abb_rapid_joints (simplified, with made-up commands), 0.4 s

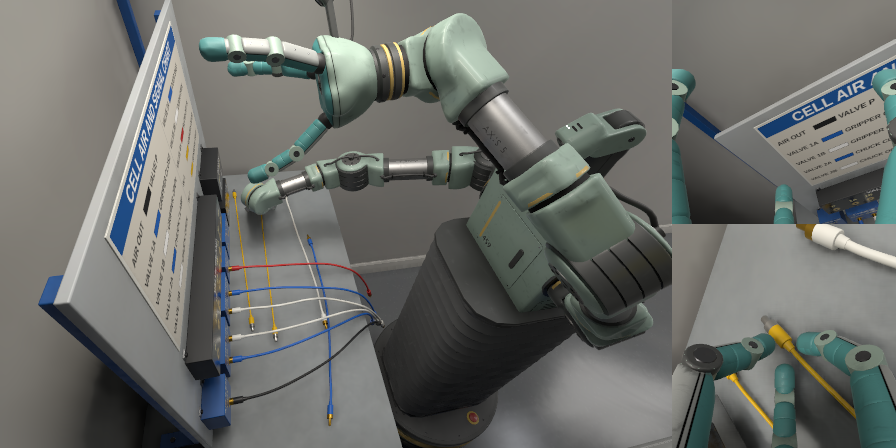R joints 78 24 -89 33 78 -107 -41, 655 -485 877, -1 -69 -72, 0 72 -69, 22, tips 0 -17 147, 17 11 147, -17 11 147. L joints 139 11 -95 66 -139 82 -51, 656 40 1535, 98 0 -17, 0 -100 0, 142, tips 0 82 147, 71 -41 147, -71 -41 147. Torso joints 359. Base. Camera 639 403 1732, -19 -65 -74, -98 20 8
T_ROB_R: MoveAbsJ [77.7,23.6,-89.2,32.7,78.4,-106.8,-41.2], v10, fine, tool0;
T_ROB_R: g_MoveTo 22.4;
T_ROB_R: Set_thumb [0.0,-17.0,146.6];
T_ROB_R: Set_index [17.0,10.8,147.4];
T_ROB_R: Set_middle [-17.3,10.8,147.3];
T_ROB_L: MoveAbsJ [139.2,10.5,-95.2,66.5,-138.5,81.7,-51.4], v10, fine, tool0;
T_ROB_L: g_MoveTo 142.1;
T_ROB_L: Set_thumb [0.0,82.0,146.6];
T_ROB_L: Set_index [71.1,-41.0,146.5];
T_ROB_L: Set_middle [-71.1,-41.0,146.5];
Set_torso [359.1];
Set_base [0.0,0.0,0.0];

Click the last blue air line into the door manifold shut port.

T_ROB_R: MoveAbsJ [82.7,26.7,-91.0,40.6,85.3,-115.6,-35.9], v150, fine, tool0;
T_ROB_R: g_MoveTo 18.6;
T_ROB_R: Set_thumb [0.0,-17.6,146.3];
T_ROB_R: Set_index [14.9,9.3,146.9];
T_ROB_R: Set_middle [-15.3,9.2,146.8];
T_ROB_L: MoveAbsJ [139.2,10.6,-95.2,66.6,-138.6,81.7,-51.3], v10, fine, tool0;
Set_base [0.1,0.0,0.0];
